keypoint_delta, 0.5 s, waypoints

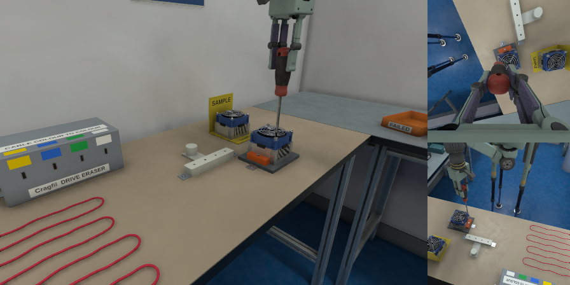R 160 56 592, 0 100 0, -44 0 90, 33. Base. Camera 1128, 0 40 92, 100 -1 0

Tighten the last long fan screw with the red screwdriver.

R500502501447500516554500483 B500500500
